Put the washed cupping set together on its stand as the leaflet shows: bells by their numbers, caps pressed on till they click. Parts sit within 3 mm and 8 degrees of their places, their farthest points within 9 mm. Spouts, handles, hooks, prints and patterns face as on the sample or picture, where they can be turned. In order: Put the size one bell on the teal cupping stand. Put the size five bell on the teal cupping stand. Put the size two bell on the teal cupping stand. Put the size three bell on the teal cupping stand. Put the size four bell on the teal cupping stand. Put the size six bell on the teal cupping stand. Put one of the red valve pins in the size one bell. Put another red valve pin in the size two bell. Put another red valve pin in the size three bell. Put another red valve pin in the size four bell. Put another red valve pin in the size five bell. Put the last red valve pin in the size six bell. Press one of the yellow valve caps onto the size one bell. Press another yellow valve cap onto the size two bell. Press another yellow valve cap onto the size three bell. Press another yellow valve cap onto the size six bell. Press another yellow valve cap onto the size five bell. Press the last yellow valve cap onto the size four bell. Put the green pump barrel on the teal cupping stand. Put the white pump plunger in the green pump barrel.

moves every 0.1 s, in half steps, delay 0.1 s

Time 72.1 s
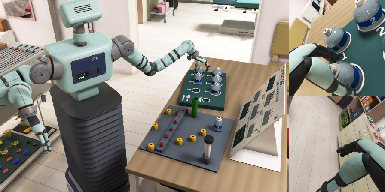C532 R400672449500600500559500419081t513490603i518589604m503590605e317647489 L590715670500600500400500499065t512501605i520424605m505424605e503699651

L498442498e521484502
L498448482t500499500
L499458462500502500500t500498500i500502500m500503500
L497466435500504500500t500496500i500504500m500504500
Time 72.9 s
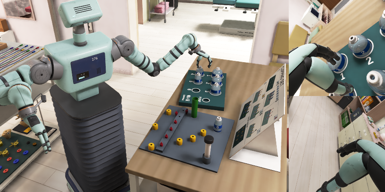C532 R400672449500600500559500419081t513490603i518589604m503590605e317647489 L589699651501600501400501504056t513495605i520426605m505427605e509699646

L497494394498510500500t500492500i500504500m500505500e511512453
L498496396498512500500t500499500i500501500m500501500e511510455
L496496397498512500500t500502500m500499500e513508453
L496496397498510500500
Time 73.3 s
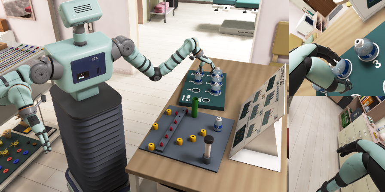C532 R400672449500600500559500419081t513490603i518589604m503590605e317647489 L589698628501600501401501512047t513490605i520429605m505430605e511701636

L497496394500510500500t500502500
L497496394500512500500
L498494396498512500500
L498494398498510500500
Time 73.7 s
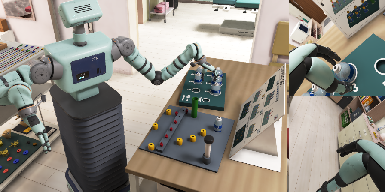C532 R400672449500600500559500419081t513490603i518589604m503590605e317647489 L588698604501600501402500520052t513493605i520428605m505428605e514702625

L498496396498510500500
L498496396498510500500
L496496397498510500500
L496496397498512500500
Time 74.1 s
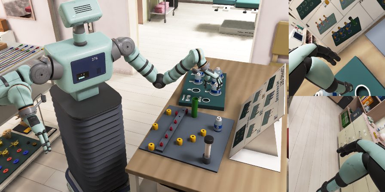C532 R400672449500600500559500419081t513490603i518589604m503590605e317647489 L588697581500600501404500527052t513493605i520428605m505428605e517701613

L498494396498512500500
L498494396500510498500
L498496396498510498500
L498498398498510500500
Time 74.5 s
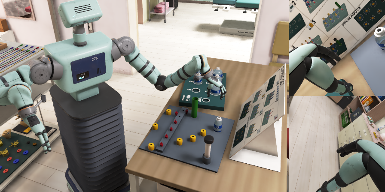C532 R400672449500600500559500419081t513490603i518589604m503590605e317647489 L587697558500600501406500535052t513493605i520428605m505428605e520698601

L497500401498510500500
L497504413498508498500
L498506429498506498500
L499510451
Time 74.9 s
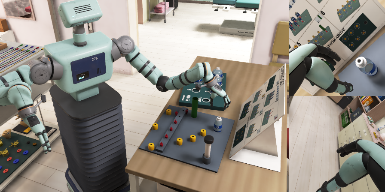C532 R400672449500600500559500419081t513490603i518589604m503590605e317647489 L587697536500600501409500541052t513493605i520428605m505428605e521692590

L498512472
L500506490
hold
hold
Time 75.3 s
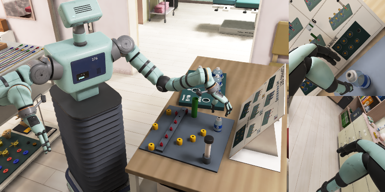C532 R400672449500600500559500419081t513490603i518589604m503590605e317647489 L587700528500600500409500542052t513493605i520428605m505428605e522690586

hold
L498498502
L498500502
L499500504
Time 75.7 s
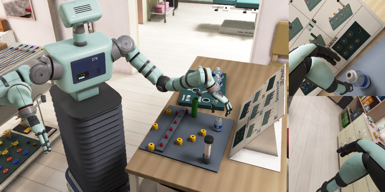C532 R399672449500600500559500419081t513490603i518589604m503590605e317647489 L587700528500600500409500542052t513493605i520428605m505428605e521690587

hold
hold
hold
L500514502
L498532500
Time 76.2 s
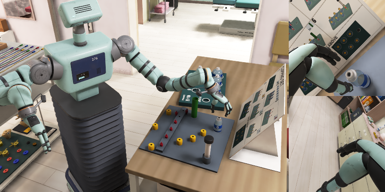C532 R400672449500600500559500419081t513490603i518589604m503590605e317647489 L586700528500600500409500542052t513493605i520428605m505428605e521691587

L498544502
L498550502
L498546502
L500536502
